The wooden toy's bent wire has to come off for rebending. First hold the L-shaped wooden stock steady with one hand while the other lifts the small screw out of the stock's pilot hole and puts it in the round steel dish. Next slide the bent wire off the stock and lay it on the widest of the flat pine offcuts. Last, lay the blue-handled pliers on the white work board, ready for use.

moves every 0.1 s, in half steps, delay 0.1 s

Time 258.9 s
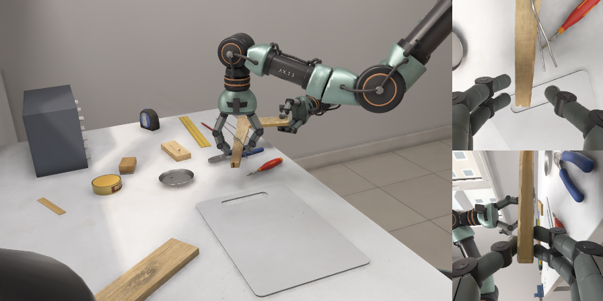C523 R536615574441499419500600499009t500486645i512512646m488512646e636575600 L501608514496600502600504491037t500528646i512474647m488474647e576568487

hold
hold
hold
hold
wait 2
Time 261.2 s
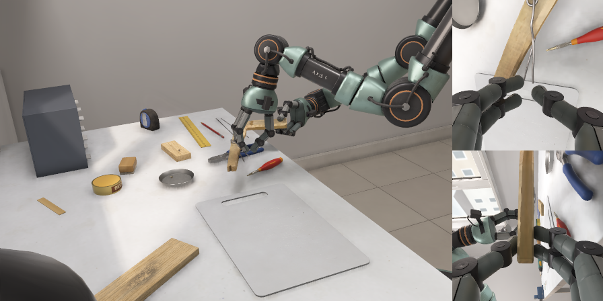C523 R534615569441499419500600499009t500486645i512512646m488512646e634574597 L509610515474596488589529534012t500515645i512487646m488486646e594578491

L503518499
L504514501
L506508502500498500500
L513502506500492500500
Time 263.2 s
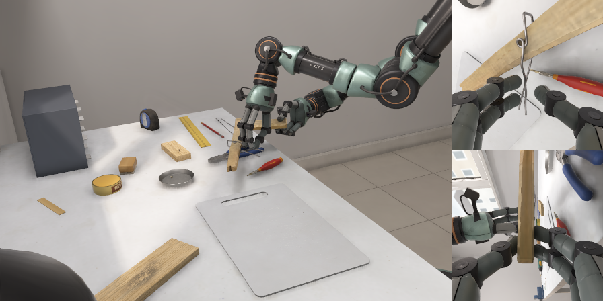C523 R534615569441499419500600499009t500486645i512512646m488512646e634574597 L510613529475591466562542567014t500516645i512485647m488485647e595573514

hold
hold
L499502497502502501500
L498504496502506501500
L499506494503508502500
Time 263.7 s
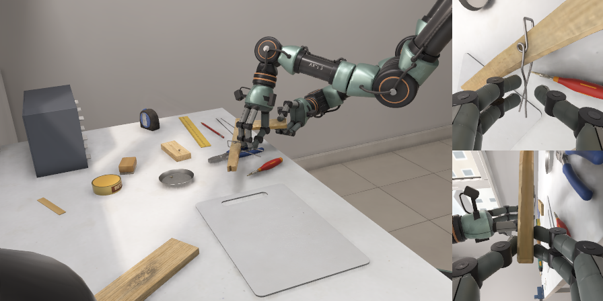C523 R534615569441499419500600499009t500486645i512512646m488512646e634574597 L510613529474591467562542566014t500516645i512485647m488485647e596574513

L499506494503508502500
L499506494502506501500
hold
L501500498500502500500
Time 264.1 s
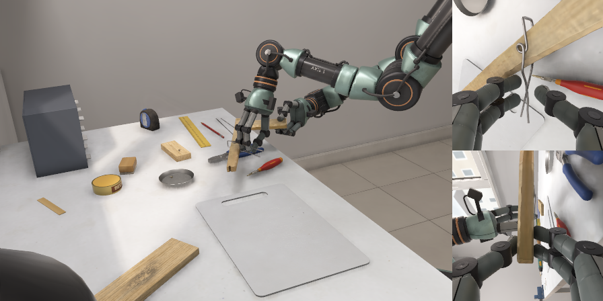C523 R534615569441499419500600499009t500486645i512512646m488512646e634574597 L509615528472591469565542564014t500516645i512485647m488485647e596575512

hold
hold
hold
Lt500495500i500505500m500505500
hold
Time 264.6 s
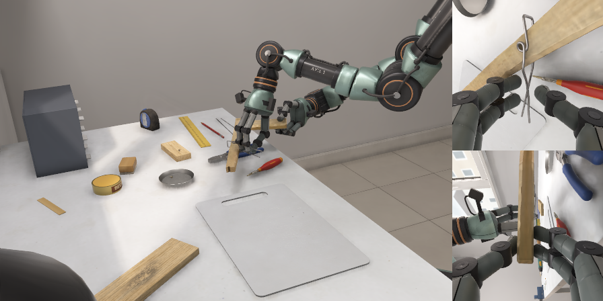C523 R534615569441499419500600499009t500486645i512512646m488512646e634574597 L509615528471591470565542563013t500516645i512486647m488486647e597575512

Lt500495500i500505500m500505500
Rt500524487m500482492 Lt500495500i500505500m500505500
Lt500495500i500505500m500505500
Lt500495500i500505500m500505500
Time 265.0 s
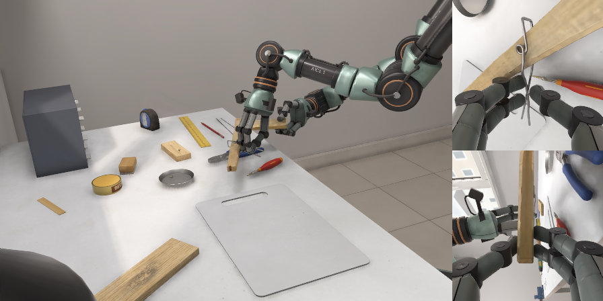C523 R534615569441499419500600499009t500486645i512512646m488511646e634574597 L509615528472591470565542563000t500509645i512492647m488492647e597575512

Lt500498499i500503499m500503499
Lt500490495i500508496m500508496
Lt500483491i500514493m500513493
Lt500481489i500515492m500515493
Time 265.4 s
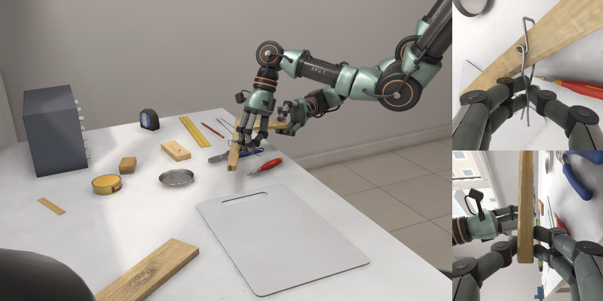C523 R534615569441499419500600499009t500486645i512512646m488512646e634574597 L509615528472591470565542563000t500505644i512496646m488496645e597575512

Lm500513494
L502496501502498501500
L502498501502492501500i500513493
L503498499500486500500
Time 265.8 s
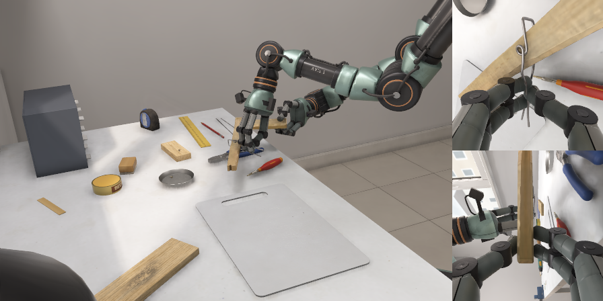C523 R534614569441499419500600499009t500486645i512512646m488512646e634574597 L509615528472591469564542565000t500505644i512497645m488496645e596574512

L503498495499482502500
L501498491499478502500
L502498487500476500500
L499498480500476500500
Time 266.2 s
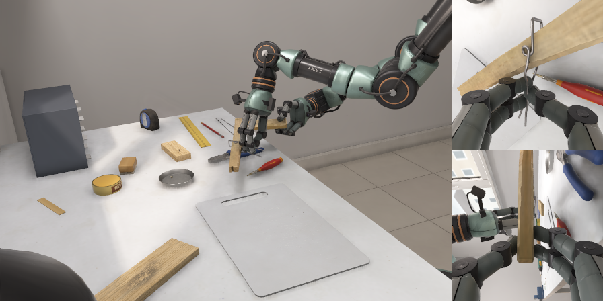C523 R533614569441499419500600499009t500486645i512512646m488511646e634574597 L510615527477591465554542573000t500505644i512498645m488495646e594573513

L498498472500476500500
L495498465497478501500
L495496458497480501500
L494498452499486502500t500482490m500516492
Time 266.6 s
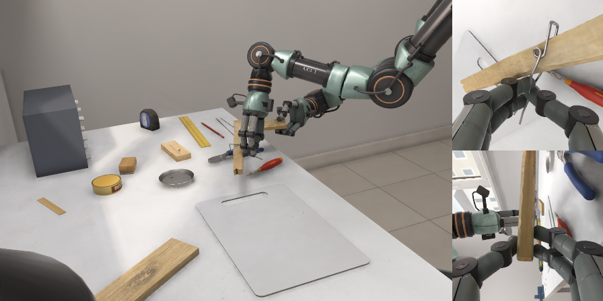C523 R533614568441499419500600498009t500486645i512513647m488512646e634574597 L509615522482590461543543580000t500506644i512500644m488494647e591573510

L493498449
L493498449
L495498458
L497498469
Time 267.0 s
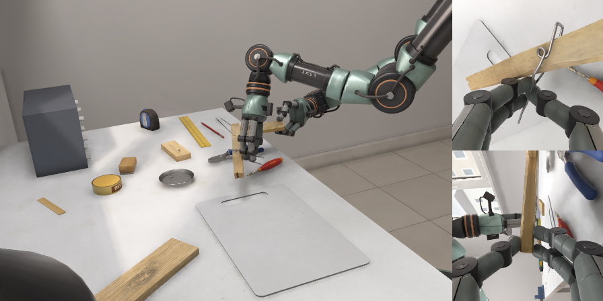C523 R533614568441499419500600498007t500487644i512511646m488512647e634574597 L508615514483590461540543581000t500506644i512500644m488494647e590574504

Rt500523488m500481491
Rt500510495i500489495m500489495 Li500514493m500514493
Rm500489495
Rt500492507i500503504m500502504
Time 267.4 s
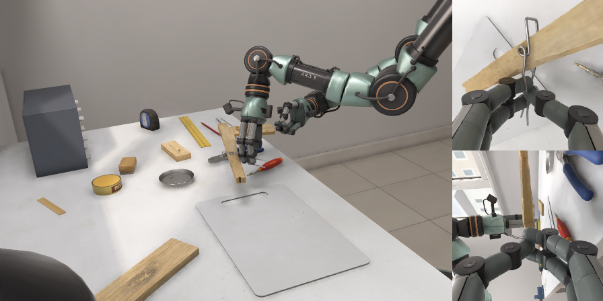C523 R534614569441499419500600498000t500499639i512503643m488502643e634574597 L508615512483590460540543581000t500505644i512498645m488496645e590574503

Rt500493507i500502504
Rt500495505i500501503
Rt500498501i500500501m500499500 L503498499500500500500t500484491i500515492m500512494
Rt500511495i500491496m500490496
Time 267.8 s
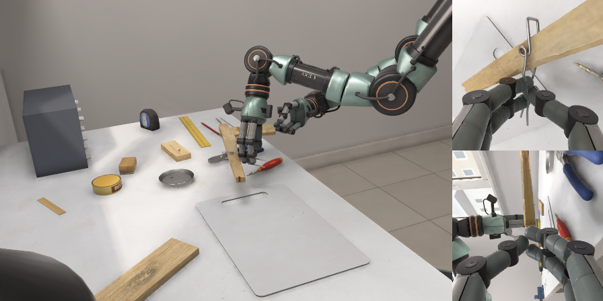C523 R534614569441499419500600498000t500493645i512505647m488505647e634574597 L508615512483590460540543581000t500505644i512498645m488496645e590574503

Rt500520489i500484492m500484492
Rt500523487i500482490m500481490
Rt500516491i500487493m500487493
Rt500508496i500493497m500493497
Rt500501499i500499499m500499499 Li500515491
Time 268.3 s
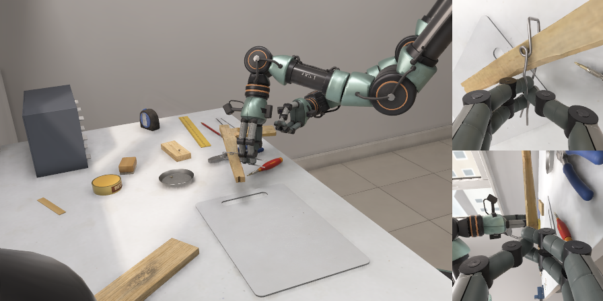C523 R534614569441499419500600498000t500497644i512501645m488501646e634574597 L508615512483590460540544581000t500505644i512498645m488496645e590574503

Rt500497500i500501500m500502500
Ri500501500m500501500
hold
Rt500498501i500503501m500502501
Rt500488502i500513502m500513502
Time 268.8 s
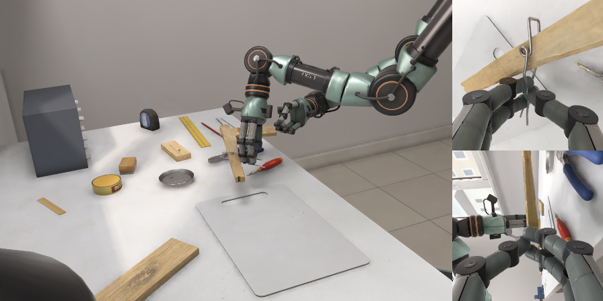C523 R534614569441499419500600498000t500494644i512503646m488503646e634574597 L508615512483590460540544581000t500505644i512498645m488496645e590574503

Rt500477502i500522501m500522501 Li500516490
Rt500475501i500525500m500525500
Rt500483500m500519500
Rm500511500
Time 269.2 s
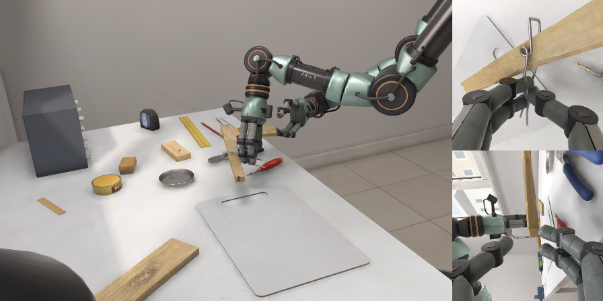C523 R534614569441499419500600498040t500470646i512527647m488527647e634574597 L508615512483590460540544581000t500505644i512499645m488496645e590574503

Rt500498500m500504500 L502496501t500484492m500511495
hold
hold
L503496499
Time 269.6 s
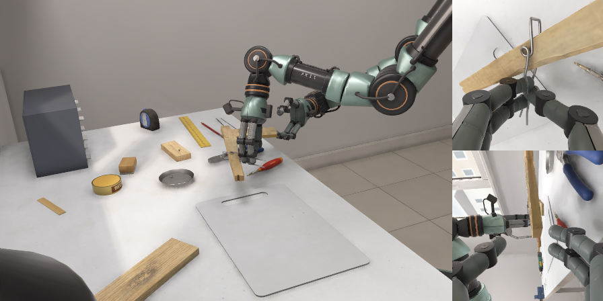C523 R534614569441499419500600498046t500468646i512531647m488531647e634574597 L508615512483590460540544581000t500505644i512499645m488496646e590574503

L503494499
L503492499i500517489
hold
L502492501
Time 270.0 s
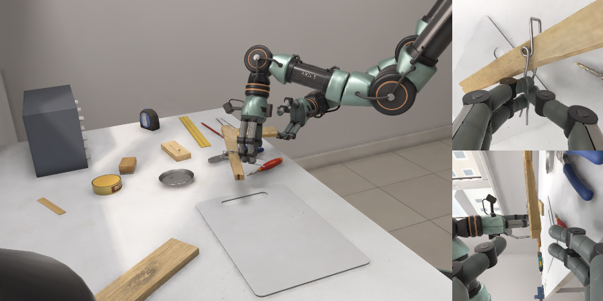C523 R534614569441499419500600498046t500468646i512531647m488531647e634574597 L508615512483590460540544581000t500505644i512499644m488496646e590574503

R500496500 L502492504502502501500
R497496501500502500500 L501492506502504501500
R493494500 L503492507500504500500
R493494500500502500500 L503490509500504500500
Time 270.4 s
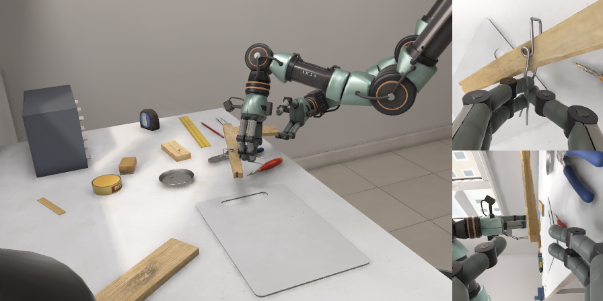C523 R533614569440499420500600498046t500468646i512531647m488531647e634574597 L508614513482590460542544580000t500505644i512499644m488496646e590574504

R493494500502502501500 L504492512502506501500
R491494499502504501500 L504492512502506501500
R488492499502504501500 L504492512500506500500
R488492499500504500500 L503492514500508500500
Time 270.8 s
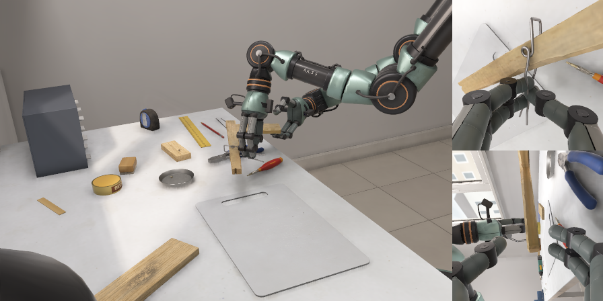C523 R530613569439499421499600499046t500468646i512531647m488531647e633573597 L508612515481590461545544578000t500505644i512499644m488496646e591574505

R489492502500504500500 L503494514502508501500
R489492502502504501500 L504494515502508501500
R487492501502504501500 L504492515500508500500i500518488m500511495
R488494499 L503492517501508498500
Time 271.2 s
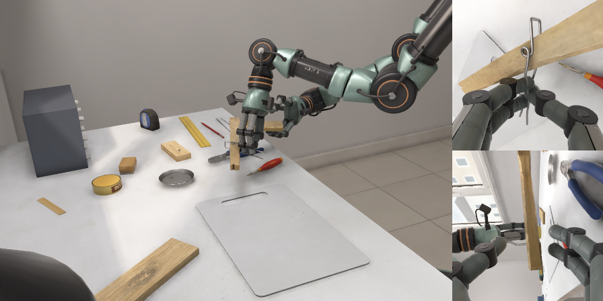C523 R527612569436499423499600500046t500468646i512531647m488531647e631573597 L509612518478590462549544575000t500505644i512499644m488496646e592574507

R488494499500504500500 L501492516502508501500
R490492500 L503494514502508501500
R491492499502504501500 L504494512500506500500
R491494499 L502494511500506500500
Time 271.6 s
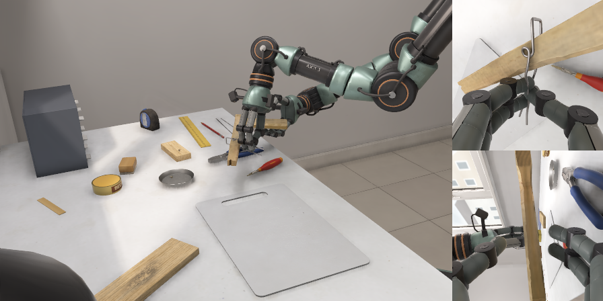C523 R524611569435499424499600500046t500468646i512531647m488531647e630572597 L509611522476590463553544573000t500505644i512499644m488496646e593574509

R493496500500504500500 L502494511
R494494501 L503494509502504501500
R498494499
R498494499 L503496502501502498500
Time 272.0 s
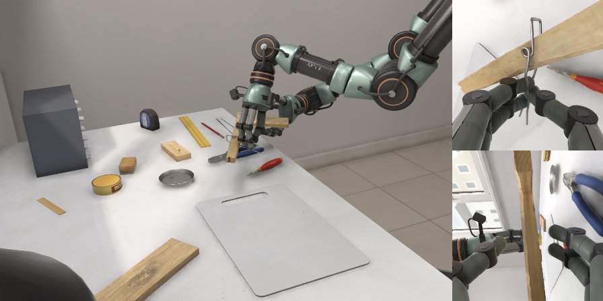C523 R523611569433499425499600500046t500468646i512531647m488531647e629571597 L509610524475590464555544571000t500505644i512499644m488496646e594574511

L503496502
hold
hold
hold
Rt500501500i500499500m500498500 Li500519488m500510496
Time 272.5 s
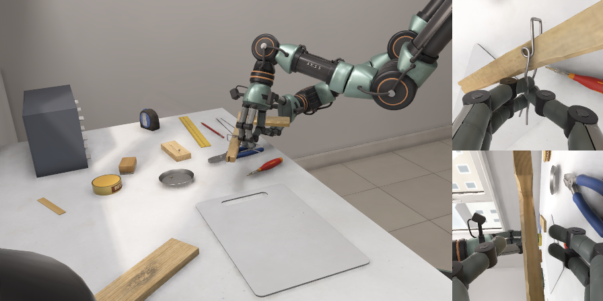C523 R522611569433499425499600500046t500468646i512531647m488531647e628571597 L509610524476590464556543571000t500505644i512499644m488496646e593574511

R503498499t500505500i500495500m500494500
R503500499
Rt500506500i500495500m500494500
Rt500506500i500495500m500494500
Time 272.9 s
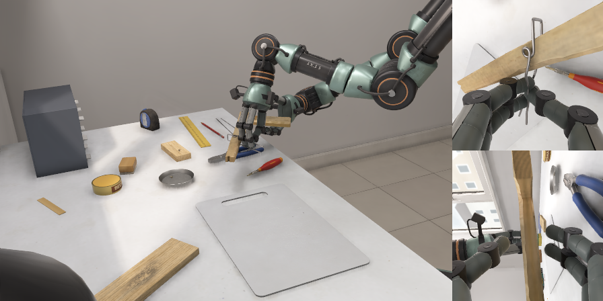C523 R522611569433499425499600500036t500472646i512527647m488525647e628570597 L509610524476590464556543571000t500505645i512499644m488496646e593574511

Rt500506500i500495500m500494500
Rt500506500i500495500m500494500
Rt500506500i500495500m500494500
Rt500506500i500495500m500494500
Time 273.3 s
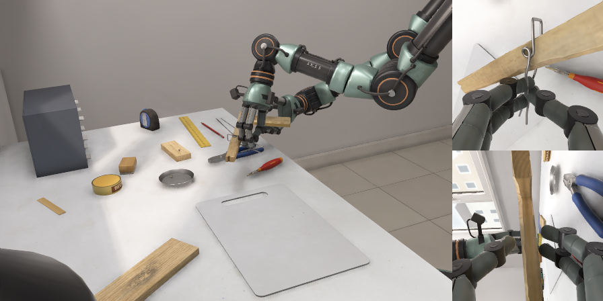C523 R522611569433499425499600500023t500480646i512521647m488519647e628570597 L509610524476590464556543571000t500505645i512499644m488496646e593574511

Rt500506500i500495500m500494500
Rt500506500i500495500m500494500 Lt500484492i500519487
Rt500506500i500495500m500493499
Rt500500499i500495500m500498499
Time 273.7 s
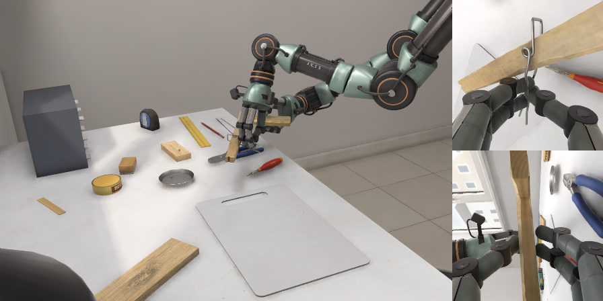C523 R522611569433499425499600500013t500485646i512515647m488514648e628570597 L509610524476590464556543571000t500505645i512499644m488496646e593574511

Ri500495500m500499499
Rt500504499i500499500m500496499
Rt500514495i500494497m500490496
Rt500523490i500488494m500483493
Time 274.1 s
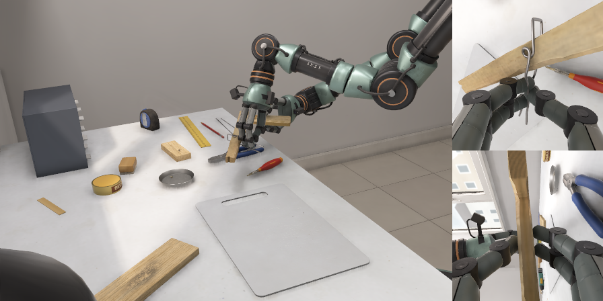C523 R522611569433499425499600500011t500485646i512513647m488514647e628570597 L509610524476590464556543571000t500505645i512499644m488496646e593574511

Rt500527486i500481491m500477490
Li500520486
Rm500477490
L502498501502498501500
L503498502502494501500
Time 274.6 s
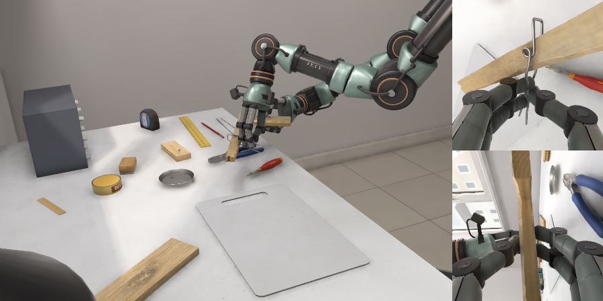C523 R522611569433500425499600500009t500487645i512513646m488513647e628570597 L509610524476590464555543571000t500505645i512499644m488496646e593574511

L507498505502488501500
L508498506500484500500
L509498508500480500500
L508496510502476501500
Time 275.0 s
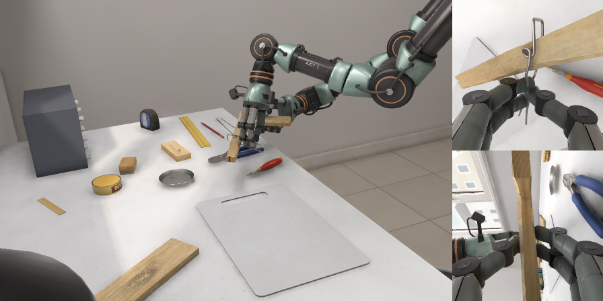C523 R522611569433500425499600500009t500487645i512513646m488513647e628570597 L510610525479590462547543577000t500505645i512499644m488496646e592572513

L507496512502474501500
L507498512503472499500
L508498510503472499500
L506496509502476501500
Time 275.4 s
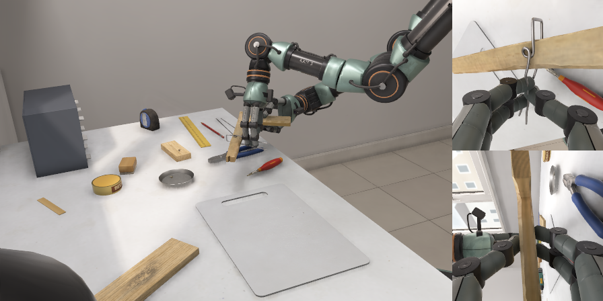C523 R522611569433500425499600500009t500487645i512513646m488513647e628570597 L511610527487590459531543585000t500505645i512499644m488496646e589569515

L506496509502478501500
L504498508502482501500
L504498505502486501500
L502498504500490500500
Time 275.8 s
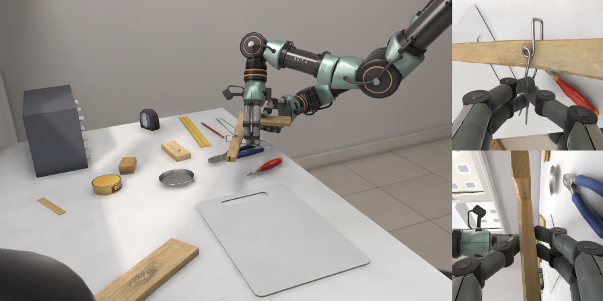C523 R522611569433499425499600500009t500487645i512513646m488513647e628570597 L512610529492591458519542589000t500505645i512499644m488496646e586567516

hold
hold
L503496499
L503496499502500501500
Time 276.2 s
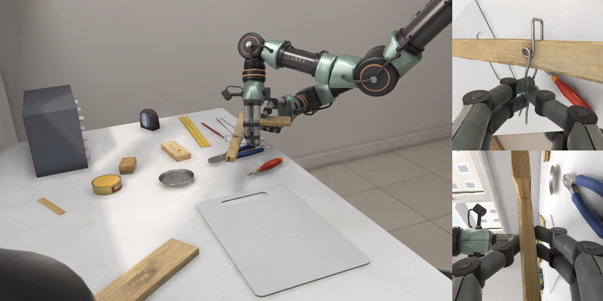C523 R522611569433500425499600500009t500487645i512513646m488513647e628570597 L511610529494590458517543589000t500505645i512499644m488496646e585567516

hold
hold
L502498494
L502498487
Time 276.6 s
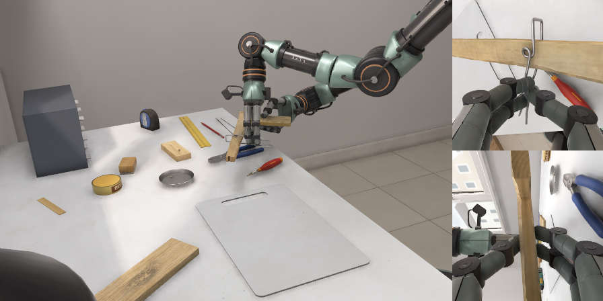C523 R522611569433499425499600500009t500487645i512513646m488513647e628570597 L511610529493591458517542589000t500505645i512500644m488496646e586567516

L499496480
L498496474
L498498472
L499498470
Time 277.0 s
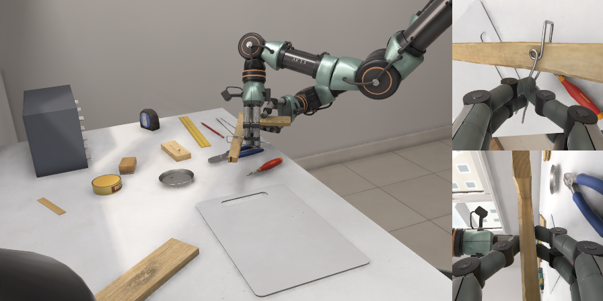C523 R522611569434499425499600500009t500487645i512513646m488513647e628570597 L511610524493591459518542589000t500505645i512501643m488494647e586568513

L496496471t500483491i500509496m500516492
L496496471
L498498474
L500498478
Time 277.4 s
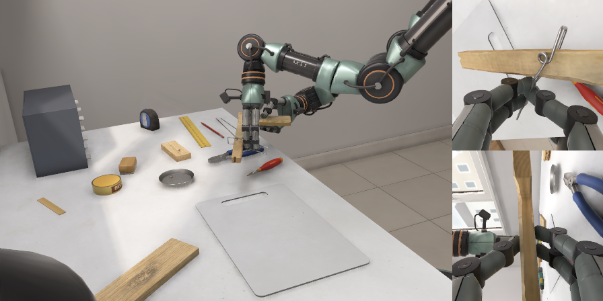C523 R522611569434500425499600500009t500487645i512513646m488513647e628570597 L510610519493591458518542589000t500505644i512499644m488495647e585570510

L501498488t500483491i500512494
hold
hold
hold
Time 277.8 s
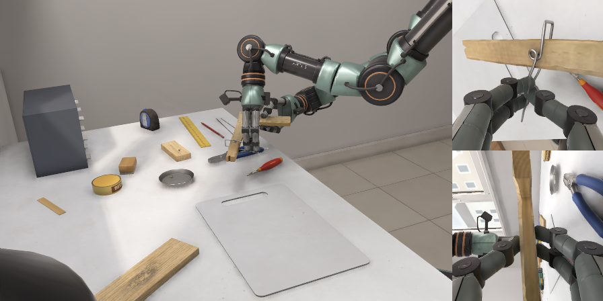C523 R522611569433499425499600500009t500487645i512513646m488513647e628570597 L510610518493591458517542589000t500505645i512500644m488495647e585570509

L500496500500498500500
L502496501500494500500
L501498503502490501500
L501498506502488501500
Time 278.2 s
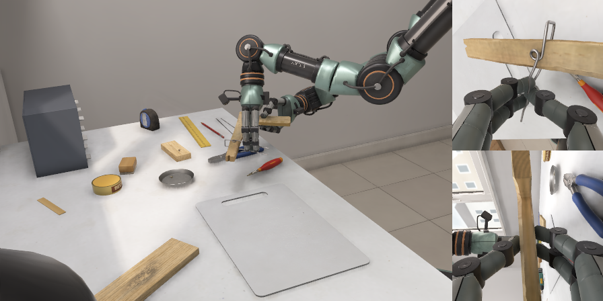C523 R522611569433500425499600500009t500487645i512513646m488513647e628570597 L510610518495591458514542590000t500505645i512500644m488495647e584569509

L500498507502484501500
L500496510503482499500
L499496509503484499500
L500498507502486501500
